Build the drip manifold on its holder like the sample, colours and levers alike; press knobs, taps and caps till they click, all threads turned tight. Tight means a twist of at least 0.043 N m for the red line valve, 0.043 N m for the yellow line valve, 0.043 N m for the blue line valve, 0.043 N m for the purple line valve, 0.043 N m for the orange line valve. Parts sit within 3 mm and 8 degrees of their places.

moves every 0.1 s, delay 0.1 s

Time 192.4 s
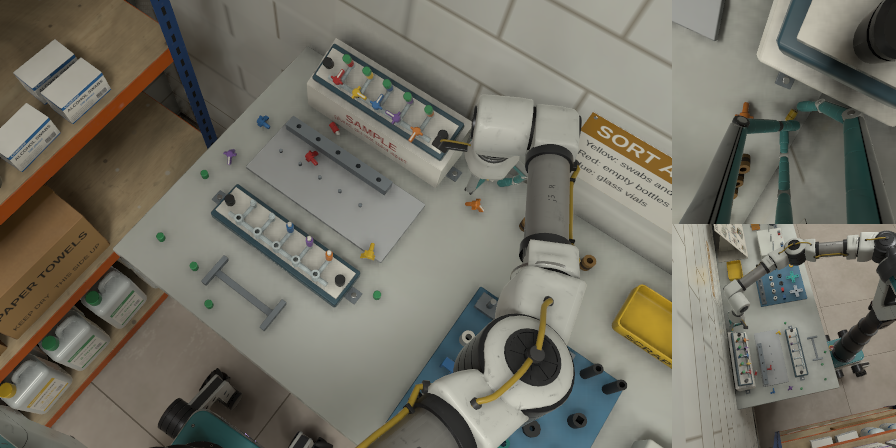C567 R571748375517597520564474572041t500521686i525515699m474515700e548657274

hold
Ri496498500m505497500
hold
Ri496498500
Ri496498500m504496500
Ri496497500m504496500
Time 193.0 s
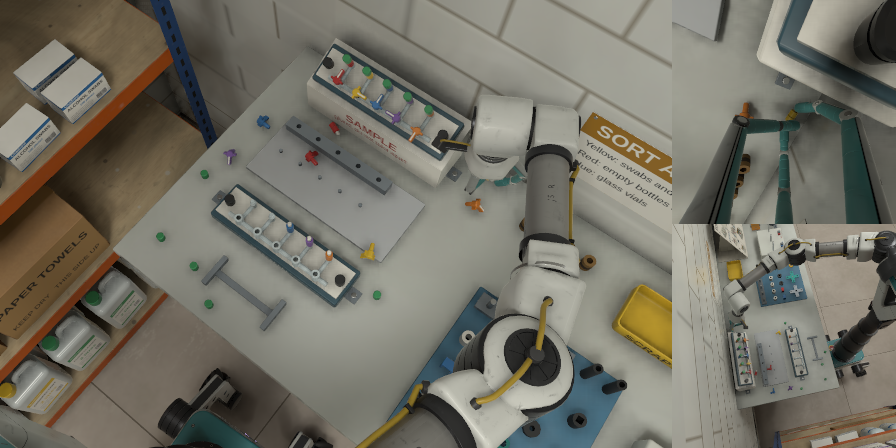C567 R572748375517597520564474572033t500521686i520512699m480512700e548657274

Ri496498500m504496500
Rm505496499
Ri497499500m506495499
Ri496499500m506495498
Ri495498499m506496498
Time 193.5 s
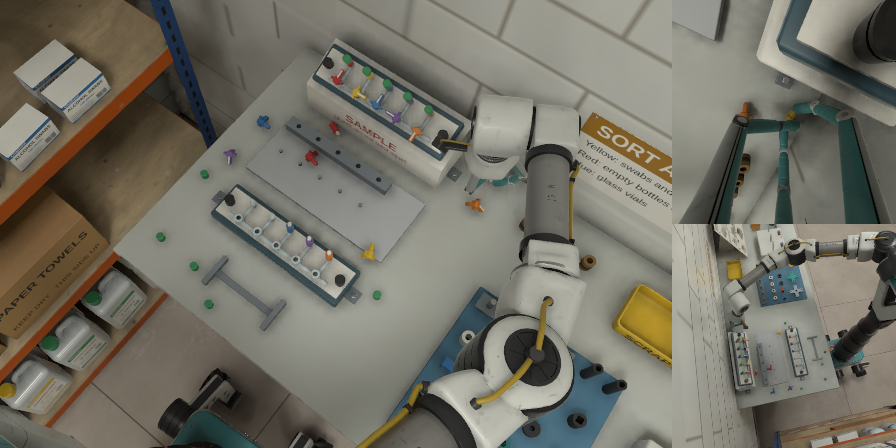C567 R572747375517597520564474572029t500521686i519510700m482509700e548657274

Ri493498499
Ri493498498
Ri492499498
hold
R497492498500502500500m504499499
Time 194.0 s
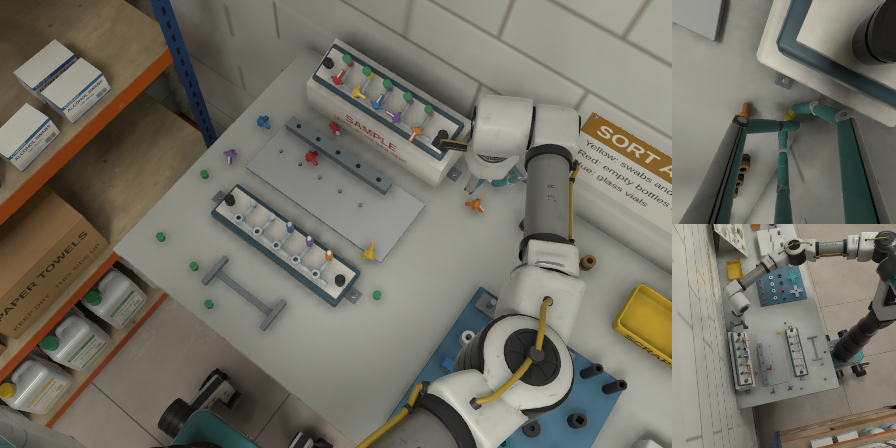C567 R571747375517597520564474572028t500521686i518510700m482508699e548657274

R496479495500506502500i493500498
R493469490501514504500
R488466484501524507500
R484472478500532509500
R482480476499536511500i495498499
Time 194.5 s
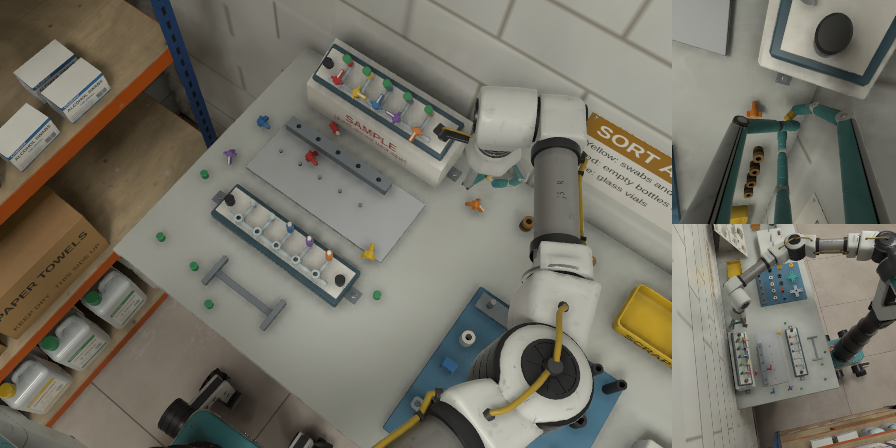C567 R568738371515597517581478555028t500521686i517511700m481507699e552652270

R482487475499538511500
R482492475498538510500
R482496474498539509500
R481497475497539509500
R481500474497539508500
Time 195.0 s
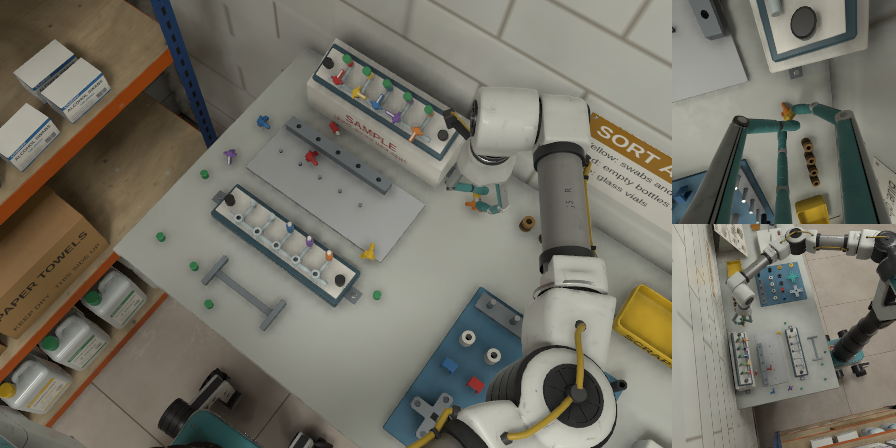C567 R561735360508599509600492504028t500521686i517510700m481507699e556651264

R481504475496539508500
R482511475495538507500
R483519477495535506500
R486524482496528504500
R491525488497518502500
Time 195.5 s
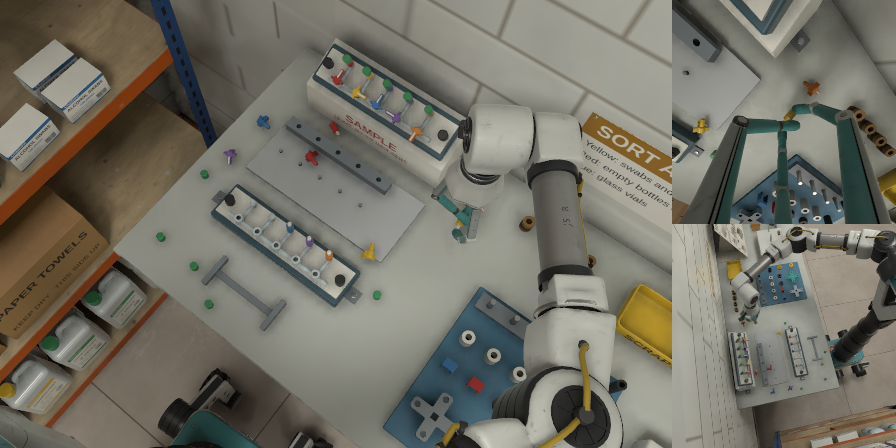C567 R554741350501600501589500455028t500521686i517510700m481507699e557655261

R495520494
R498512498
hold
hold
hold
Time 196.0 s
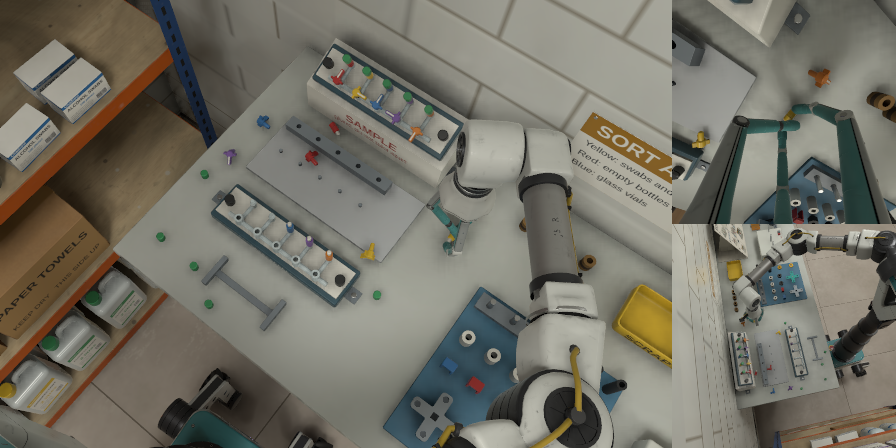C567 R554746348500600499585499448028t500521686i517510700m481507699e556658261

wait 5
R498500499
R498501499
hold
hold
hold
Ri504503500m496503500
Ri504502500m496502500
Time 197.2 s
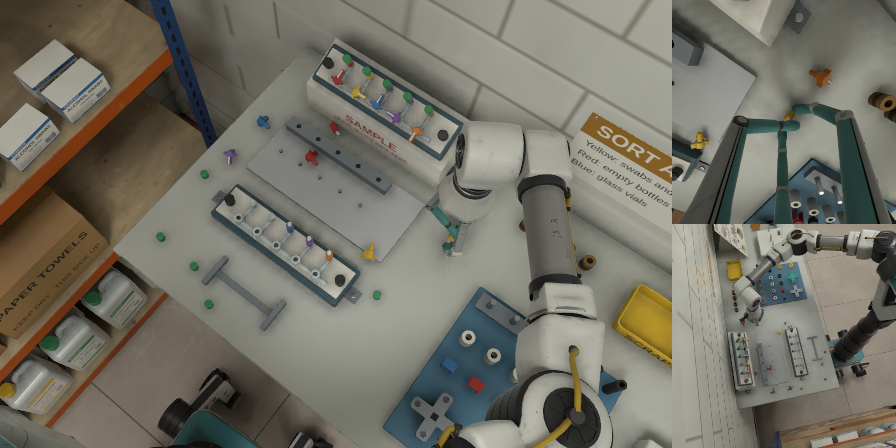C567 R553747348500600499585499448028t500521686i517510700m481507699e556658261

Rm497502499
Ri505502500m495502500
Ri505503500m495503500
Rm496502501
hold
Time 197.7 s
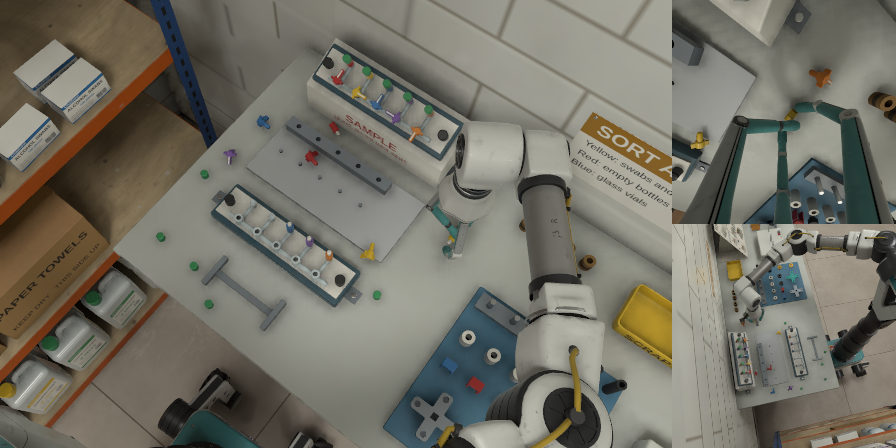C567 R553747348500600499585499448039t500521686i524514700m474511699e556658261

hold
hold
R499487500
R499477500
R499477500m500501500
R498486499i501500500m500502500
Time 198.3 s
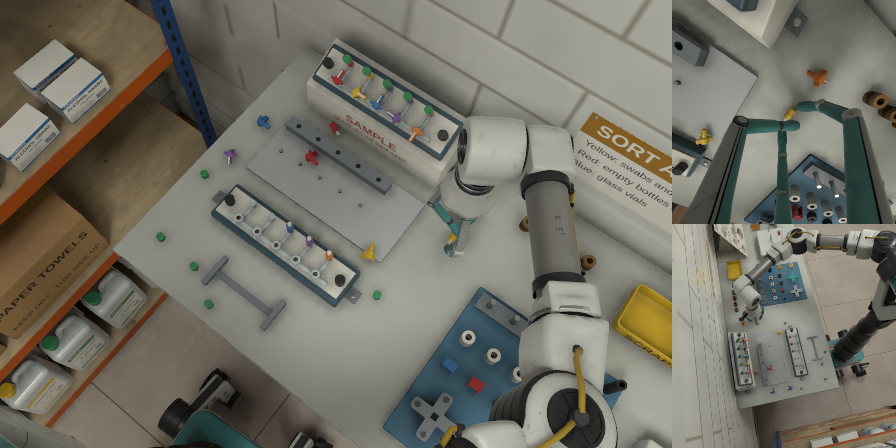C567 R553742348500600499585500448041t500521686i525515700m473512700e557656260

R498494499500500500500i501501500m500503500
hold
Ri501501500
Ri501500500
R499496498505497496500t500458514i492495500m509495500
R499491496512491489500
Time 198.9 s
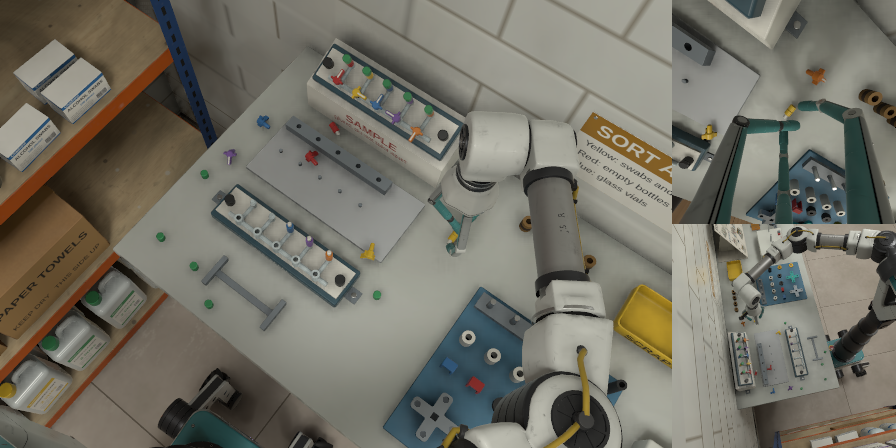C567 R553741348500600500586500448042t500520686i527516700m473515700e557655259

R498488493519486482500
R497490491523483478500
R496495491523483476500t500499500e515493452
R496499492523483474500
R496504493522484473500
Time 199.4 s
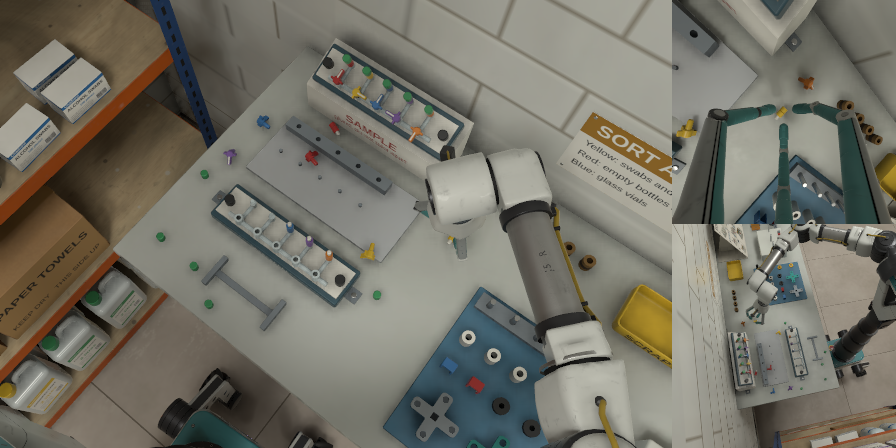C567 R555738347524593529593487464029t500479699i518511700m482510700e564652241

R495509493521484472500
R495510495517487476500
hold
hold
R499499500502499497500
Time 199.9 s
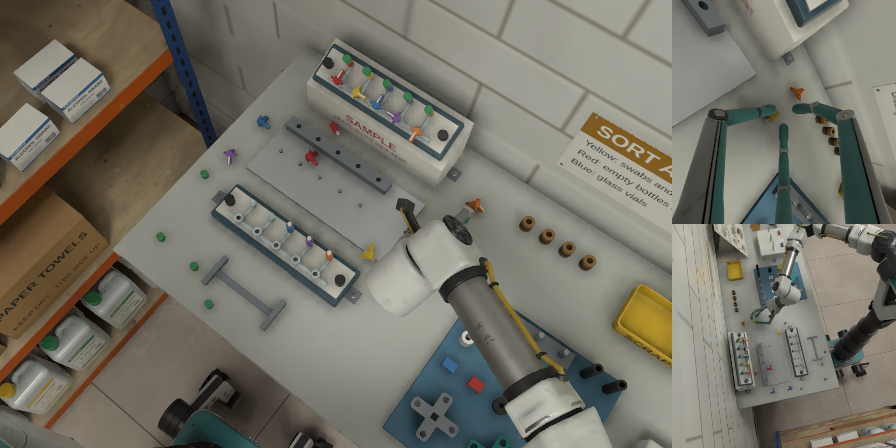C567 R555740347542571556591465476029t500480699i518511700m482510700e565656233

hold
hold
hold
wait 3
R498505500
R498511500
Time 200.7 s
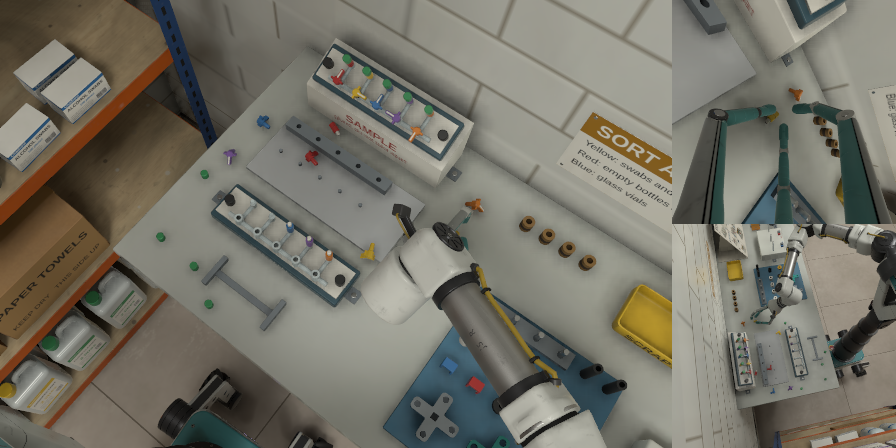C567 R556740347543570557590465476029t500480699i518511700m482510700e565656233

R498515500
R499515500
hold
hold
R498501500
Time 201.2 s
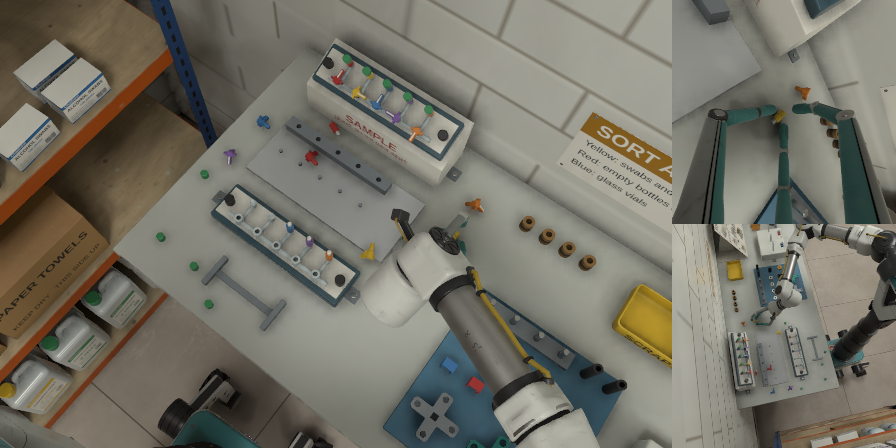C567 R556745347543570556590465476029t500480699i518511700m482510700e564659234

hold
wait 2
Rt500502501m503498501
hold
Rt500502501
hold
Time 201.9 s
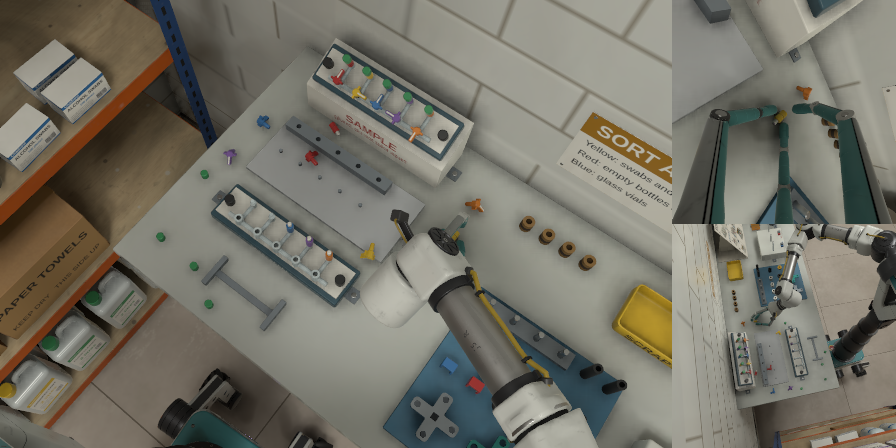C567 R556745347543570557590465476025t500482700i518511700m485509701e564659234

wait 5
R499493499
R499488499
R499483500
R498483500
R499487500
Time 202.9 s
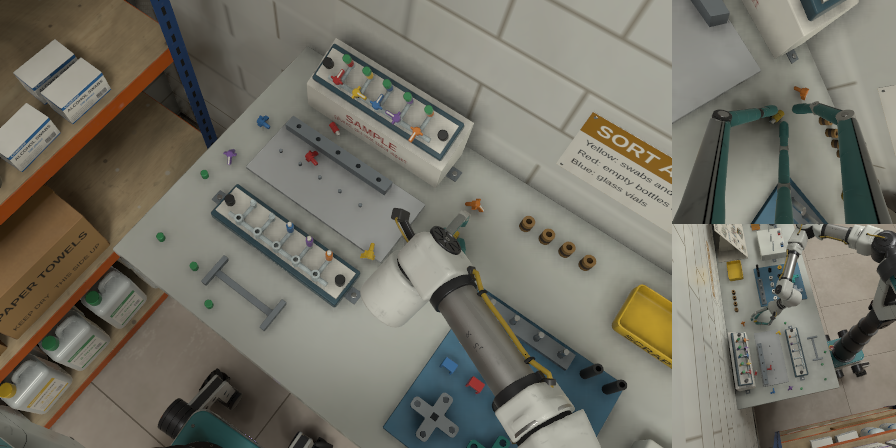C567 R556742347543571556590465476025t500482700i518511700m485508701e565657233

hold
hold
R498498500
hold
hold
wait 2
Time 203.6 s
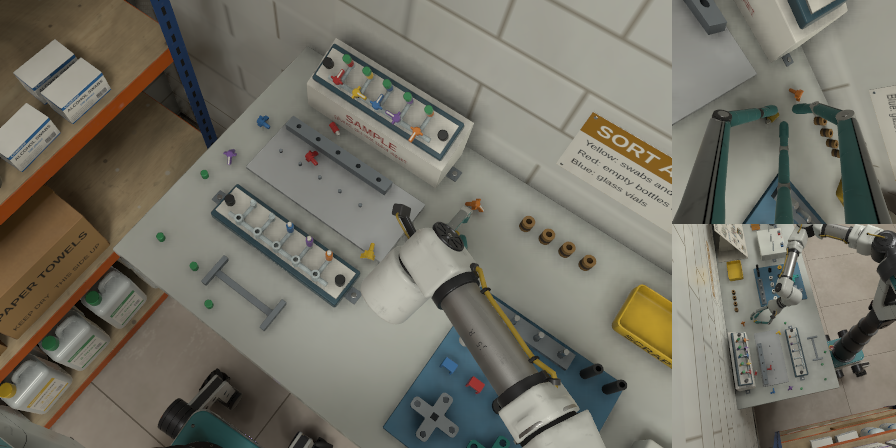C567 R556740347543570556590465476025t500482700i518511700m485508701e565657233

hold
R498492499496495496500t500497499m497502499
R498486499492489492500
R498486498487482487500
R497492498483477484500
R497499497481474482500e503480507
R497502498481472481500
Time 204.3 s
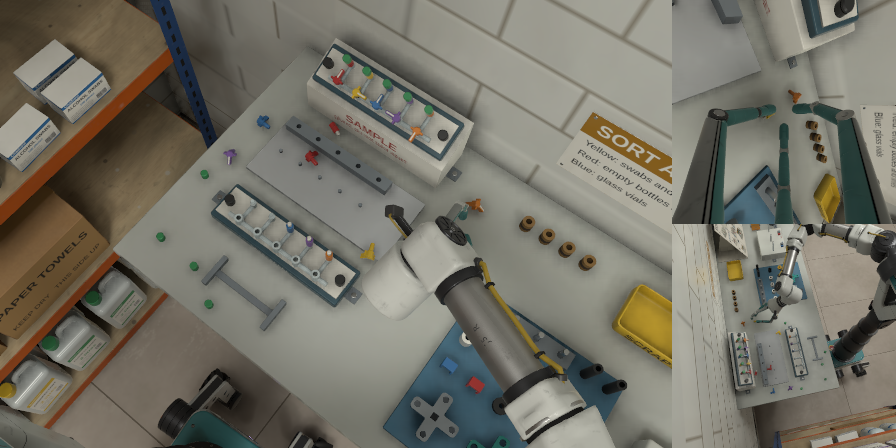C567 R555737347542572555586450501029t500479699i518511700m482510700e566651235

R497503498481471481500
R496504497481471481500
R496504497481471482500
R497504497482473483500
R498503498487481488500
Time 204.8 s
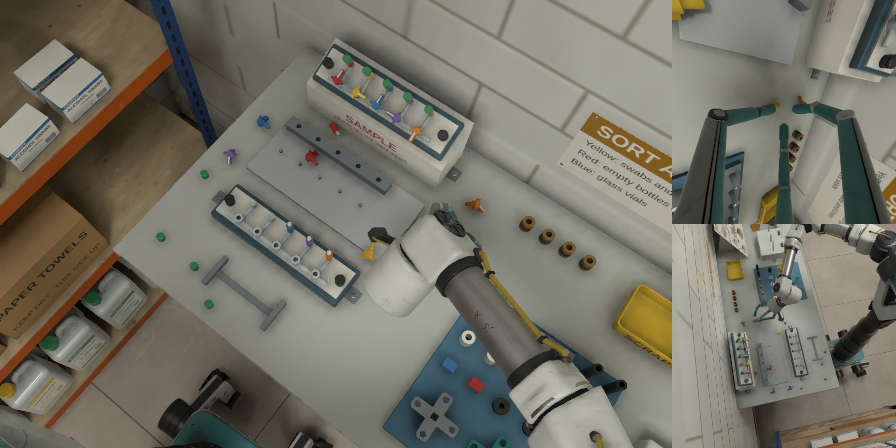C567 R554739345540576552556435551029t500479699i518511700m482510700e566645239

R498501499493489493500
hold
R498499499499499499500
hold
hold
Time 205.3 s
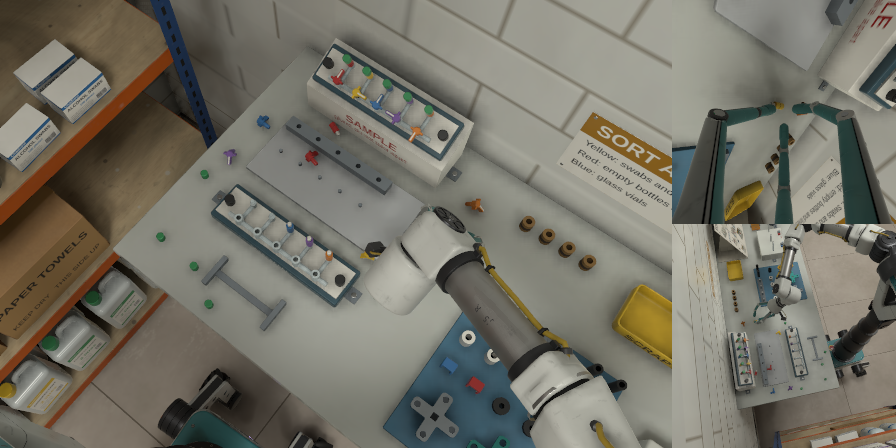C567 R554740345540576551547435560029t500479699i518511700m482510700e566643240

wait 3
Rt500506499
Rt500508498
Rt500508498
Rt500508498
Rt500508497
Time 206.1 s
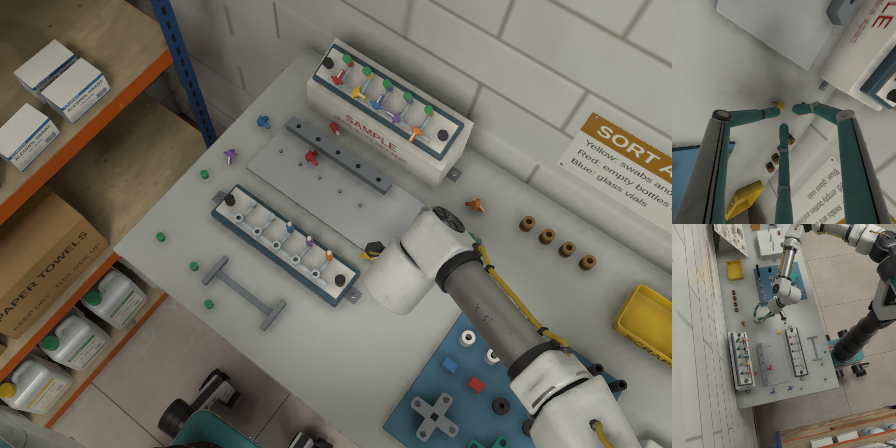C567 R554740345540576551547435560022t500490697i518511700m482510700e566643240

Rt500508497
Rt500508497
Rt500508497
Rt500508497
Rt500507497
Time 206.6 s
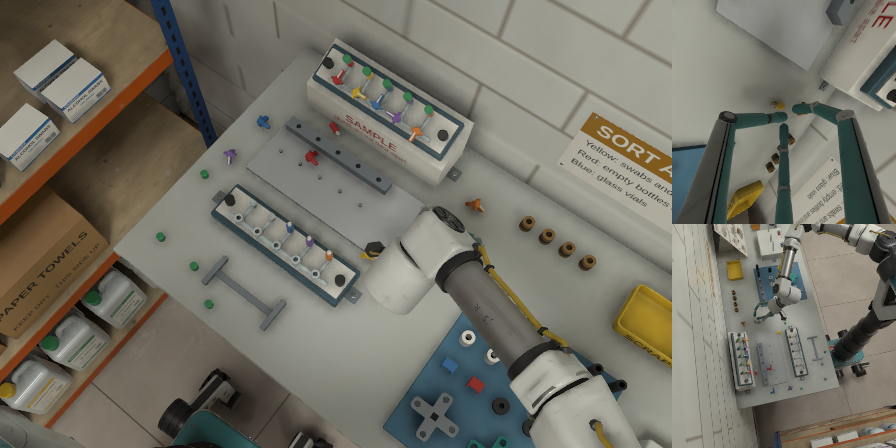C567 R554740345540576551547435560017t500503692i518511700m482510700e566643240

Rt500506498
Rt500505498
Rt500505499
Rt500505499
Rt500505499
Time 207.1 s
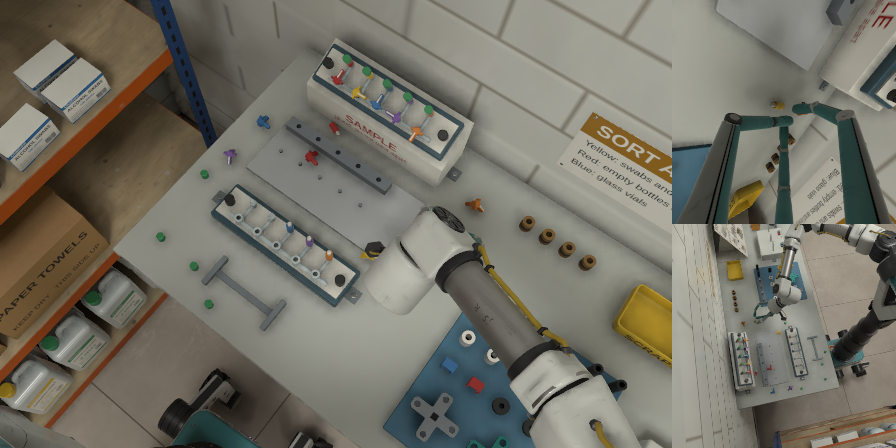C567 R554740345540576551547435560023t500511689i518511700m482510700e566643240

Rt500506498
Rt500506498
Rt500506498
Rt500505498
R499503500
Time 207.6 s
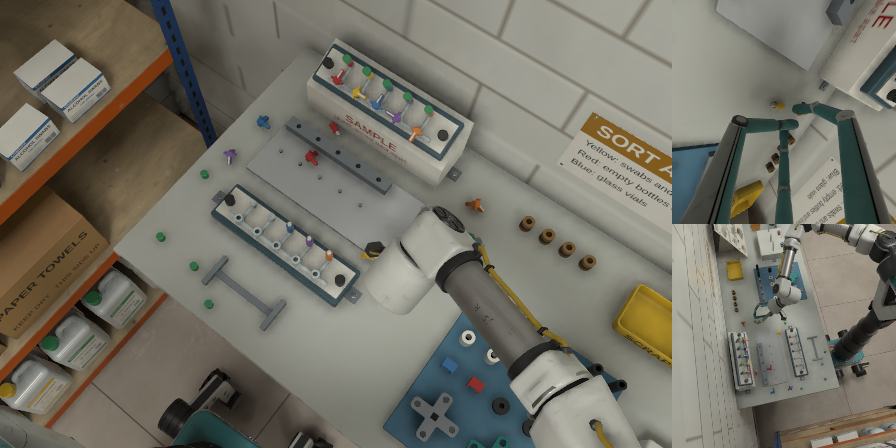C567 R554740345540576551547435560029t500520686i518511700m482510700e566643240

R499512501t500501499
R498519501
R498522501
R499518500
R499511499
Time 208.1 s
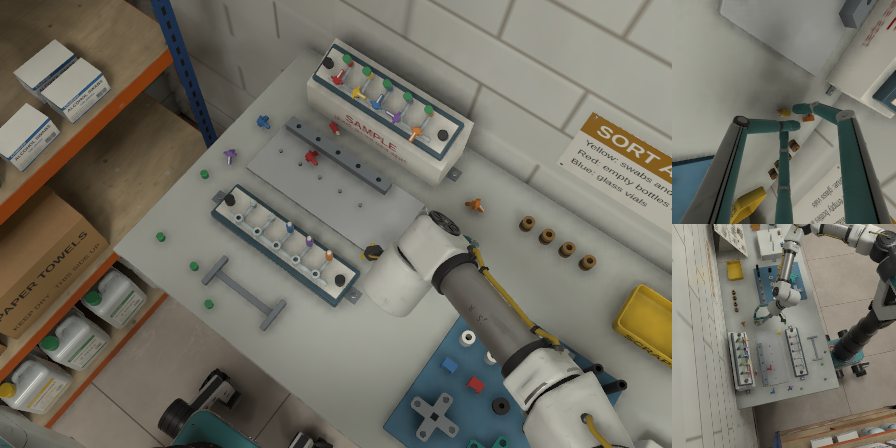C567 R554747345540576550547436560029t500521685i518511700m482510700e565647242

hold
hold
hold
Ri497498501m504498501
hold
Ri496498500m504498500
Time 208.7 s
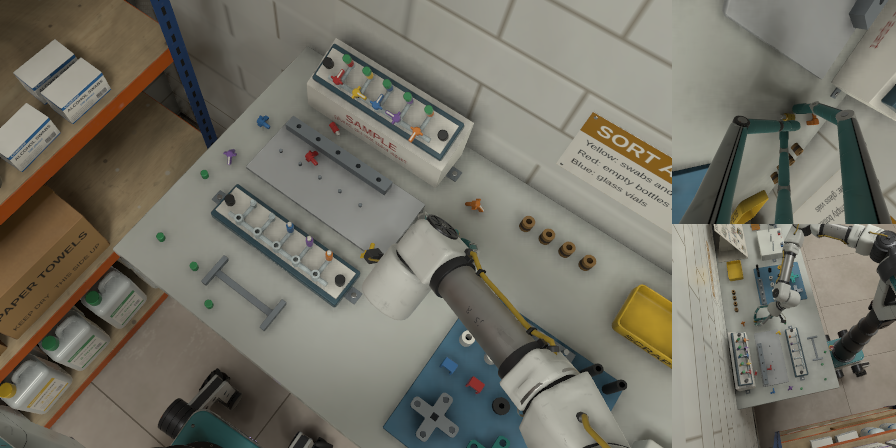C567 R554748345540576551547435560026t500521685i516509700m485509701e565648242

Ri495497499m505497499
Ri495497499m505497499
Ri495497499
Rm504497499
R498499500i495498500m505496499
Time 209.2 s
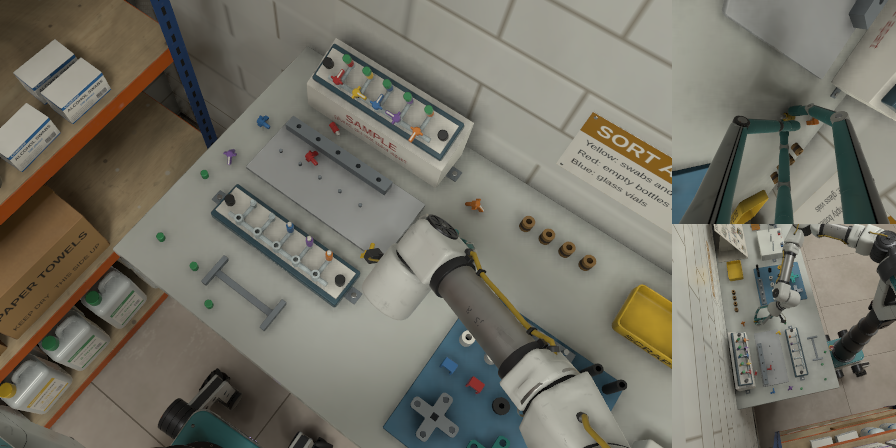C567 R554748345540576551547435560019t500521685i512506700m489507700e565648242

Rm506496498
Ri495498499m506496497
Ri494498498
Ri493498498m507497498
Rm507499499
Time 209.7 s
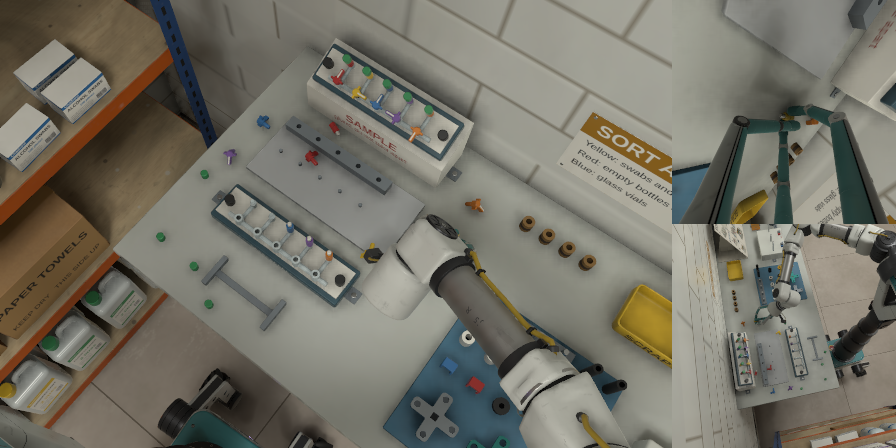C567 R554748345540576551547435560018t500521685i511506700m489505699e565648242

hold
R499491500
R499476500
R493461501500501504500
R482452502500504511500
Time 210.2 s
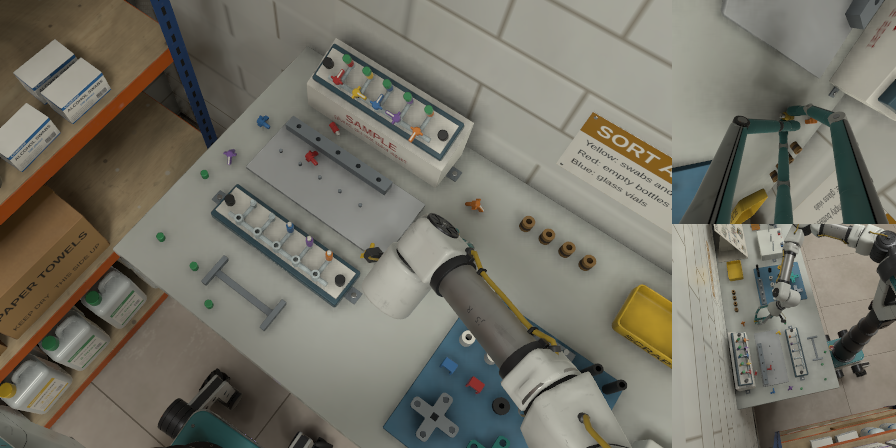C567 R554744345540576551547436560018t500521685i511505700m490505700e565645241

R469457503500508520500
R456469506500511529500e502489495
R448481507499514535500e500498500
R444488508498516538500e499504503
R442490509497517538500e498508506
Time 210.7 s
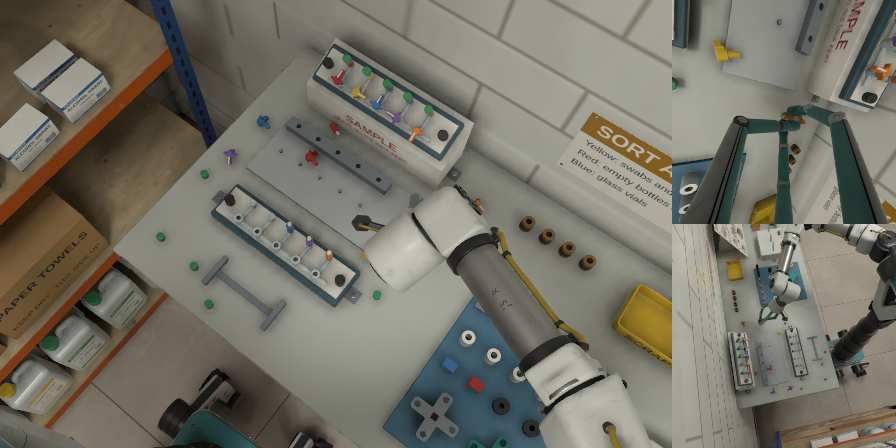C567 R538731347518587546574457552017t500521685i511505700m490505700e566641240

R442492509495517538500
R442492509493517538500
R442493508491517538500
R442493508489517537500
R442494508487517536500
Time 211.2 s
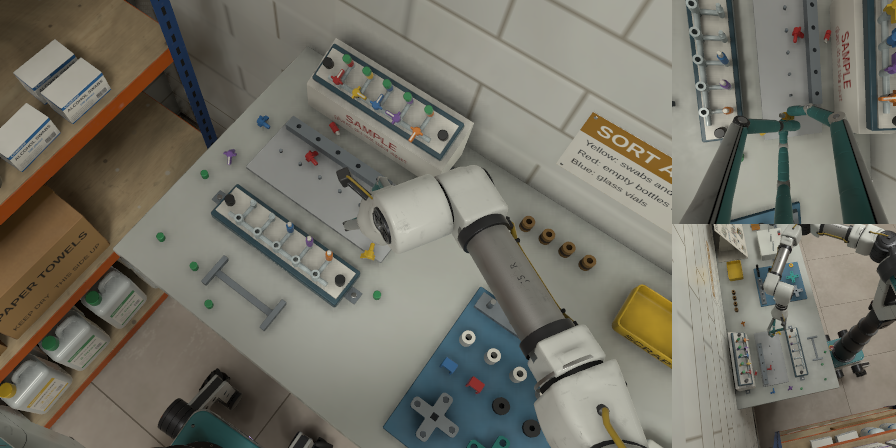C567 R512729349480591536595508532017t500521685i511505700m490505700e564647245

R442494509486517536500
R442495508484516535500
R442496508483515535500
R442497508481514534500
R451505507483512528500
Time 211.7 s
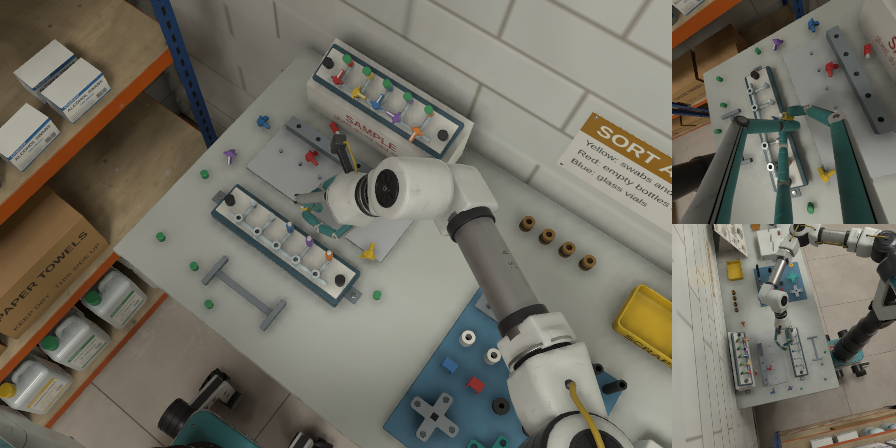C567 R486727352444579525582557502017t500521685i511505700m490505700e559660252

R468516505489508518500
R484521501e493519501
R494516499
hold
hold
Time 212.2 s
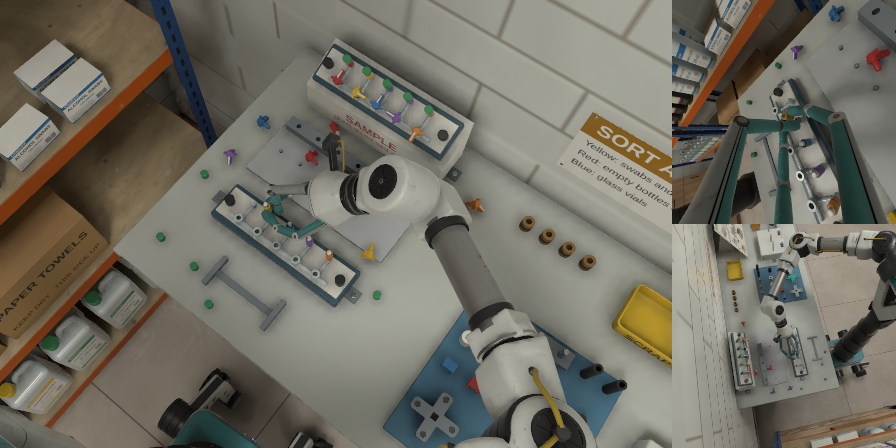C567 R475732353431569521568572486017t500521685i511505700m490505700e556667255

hold
hold
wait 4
R497500501497500494500
R497501502495499490500
R497502503495499490500
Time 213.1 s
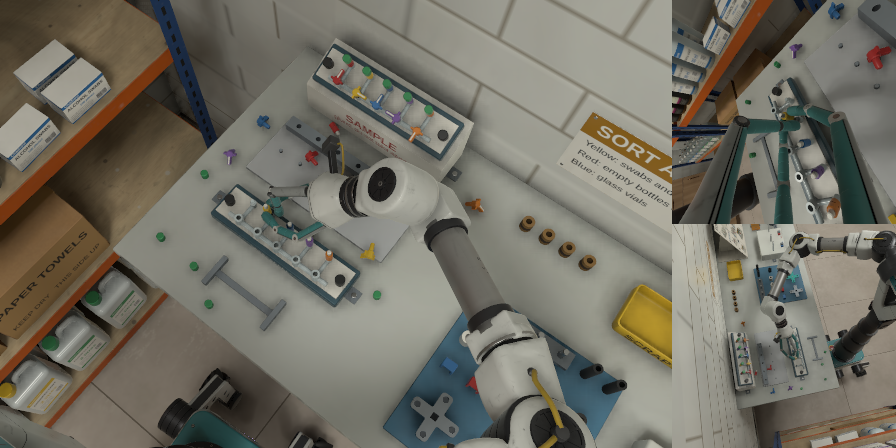C567 R475732353433571520570570486017t500521685i511505700m490505700e555665257

R498503501497500493500
R500502499
hold
R501500498
R501500498500500501500
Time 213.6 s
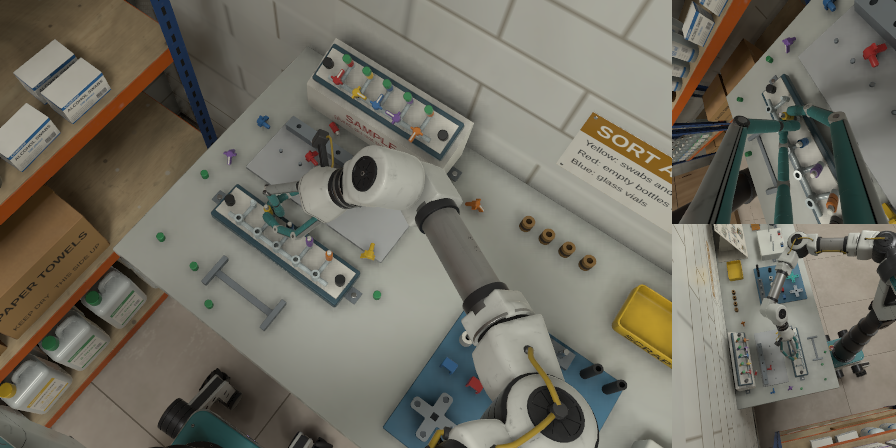C567 R475734353438577518575564484017t500521685i511505700m490504700e555663260

R502501498503500505500
R502503497506500510500
R503504497509500513500
R504504497509500514500
R502503498507500510500
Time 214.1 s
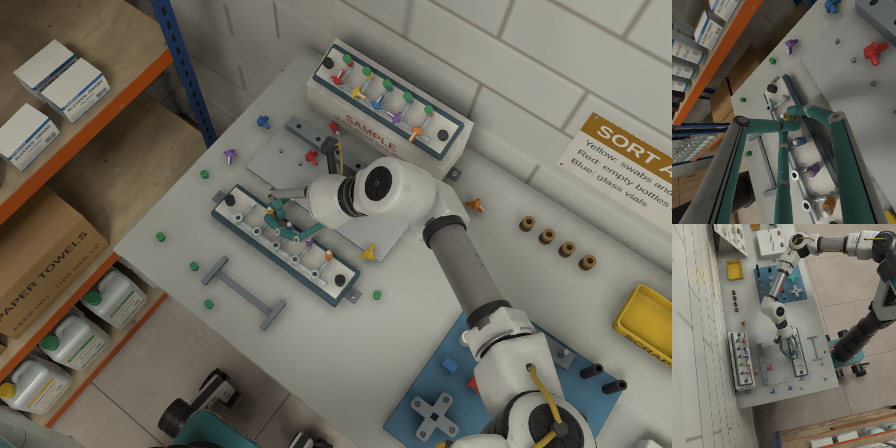C567 R476734352429567523566574489017t500521685i511505700m490504700e555670252

hold
hold
hold
hold
hold
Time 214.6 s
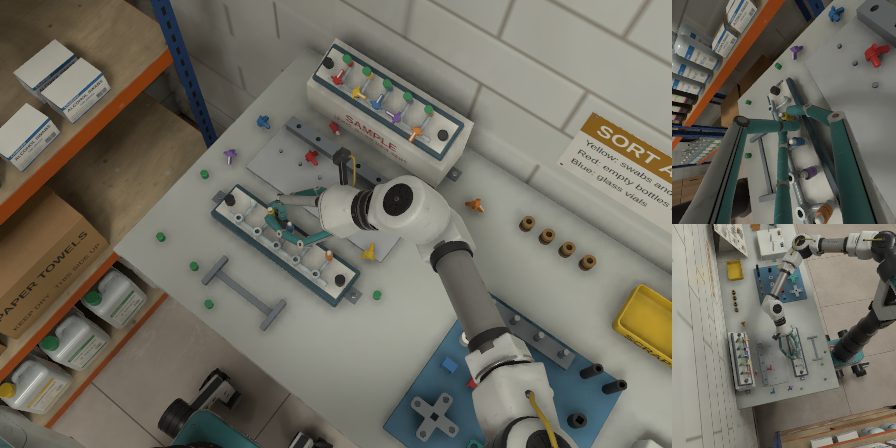C567 R476734352426563525563577492017t500521685i511504700m490503700e555673250

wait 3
Ri503502499m497502499
hold
hold
Ri504503500m496503500
Ri504504500m496504500
Ri504504500m496504500
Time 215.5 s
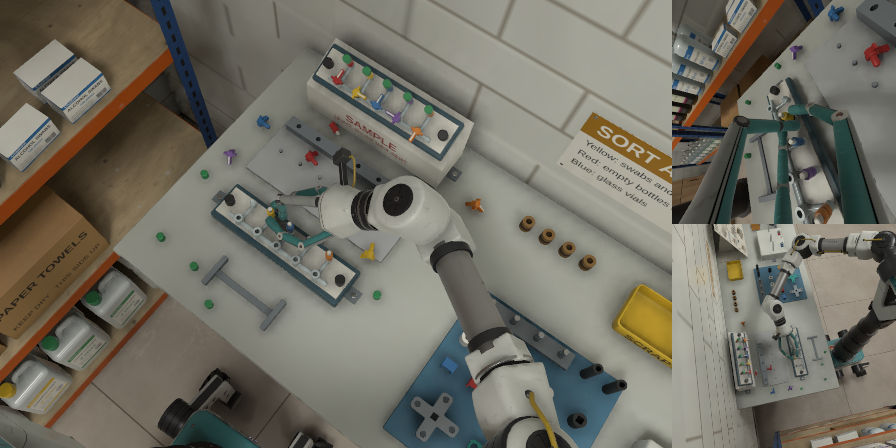C567 R476735352426563525563577492025t500521685i516508699m485507699e555673250

Ri503503500m496504501
hold
hold
R498487500
R498477500
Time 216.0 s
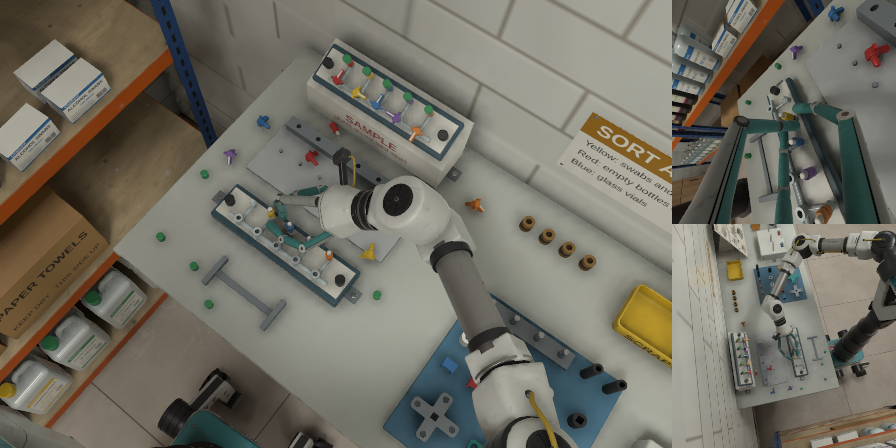C567 R476734352426563525563577491031t500521685i519511700m481511700e555673250

R498477500
hold
hold
hold
hold
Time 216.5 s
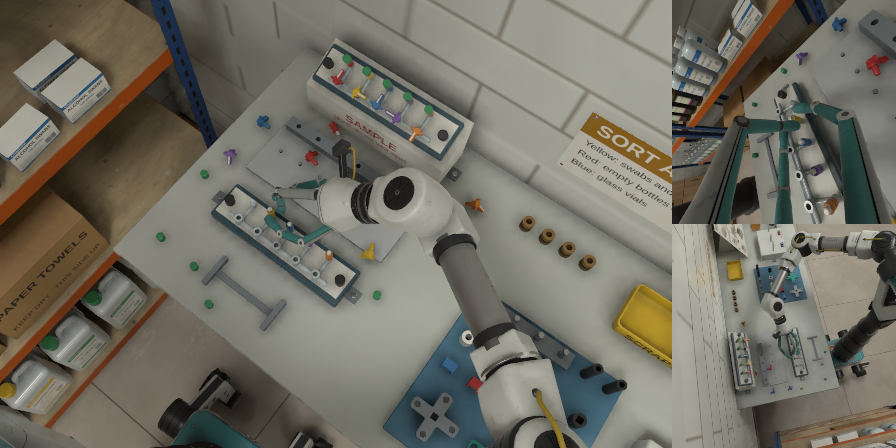C567 R476729352426563525563577492031t500521685i519511700m481511700e556671250

R497490500506493491500t500468513i494497500m505497500
R496481500511485481500t500461514i496498500m503498500
R494476501514478474500e505461523
R494480502514475472500e501459530
R494486501513473471500
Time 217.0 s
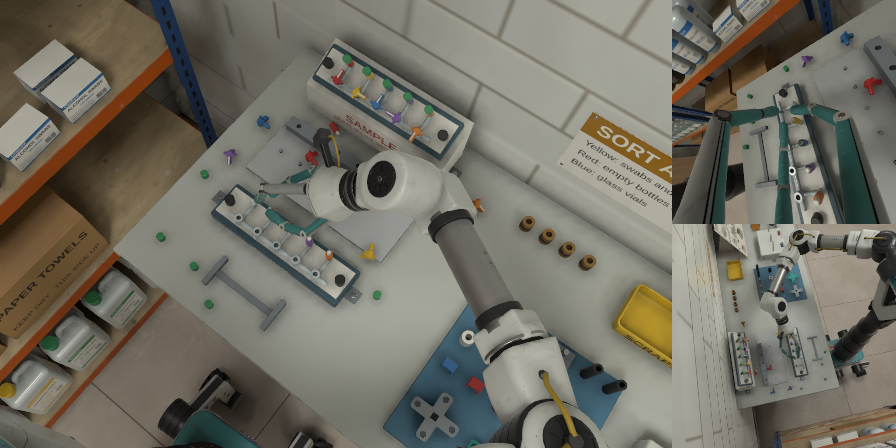C567 R476724352438575521578560516022t500483699i515509700m484509700e557660256

R495491501511471472500t500499500
R494494501510470472500
R494496502508469473500
R493496502506468474500
R493498502504468474500
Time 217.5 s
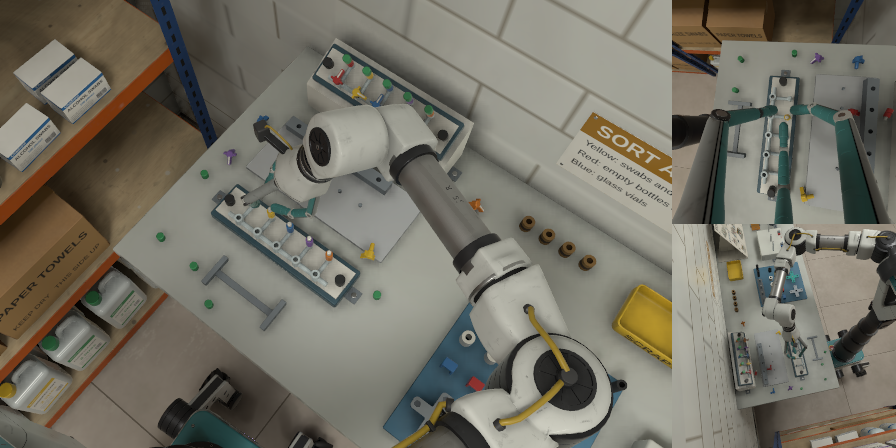C567 R476722352466593511576520561023t500482699i515509700m484509700e552647271

R493502501502467475500
R494507501500466476500
R494515501498467477500
R494522502496469479500
R495527501497477485500
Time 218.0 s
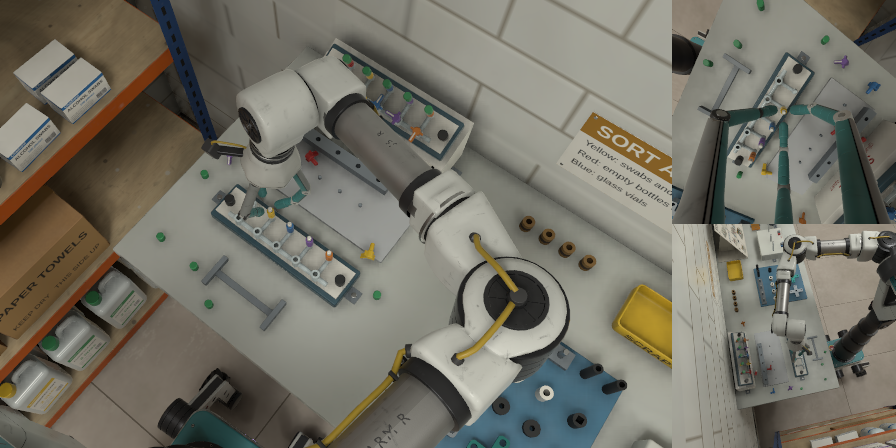C567 R475728352495600501543501590023t500482699i515509700m484509700e541640287

R496526501498487491500
R499519499
hold
hold
hold
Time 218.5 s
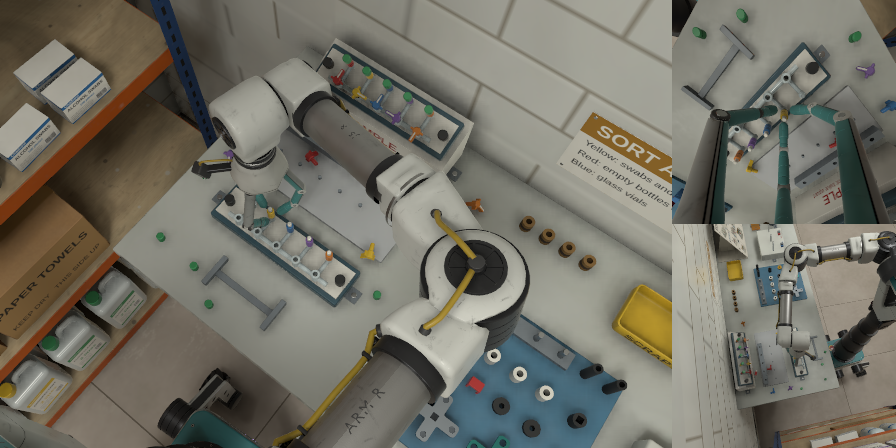C567 R476735352500600500537500593023t500482699i515509700m484509700e537642291

hold
R498499500
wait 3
R499499500500499500500t500505500i496498500m505498500
R499500500
Rt500505500i496498500m505497500
Rt500501500i499499500m502499499
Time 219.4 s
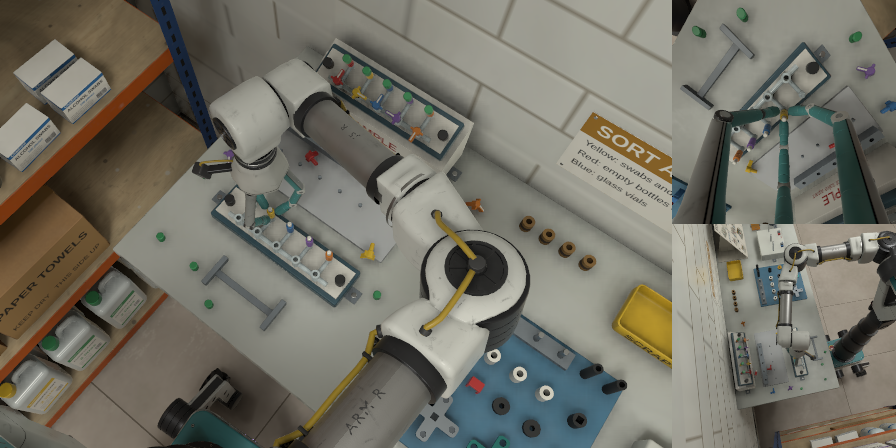C567 R476735352500600500536500593013t500487699i511506700m489506700e536642291

R499499500t500506498i492496497m508495497
Rt500512495i484491493m517490492
Rt500514495i482490492m519489492
hold
hold
R498499500500522500500t500513495i482490492e500498500
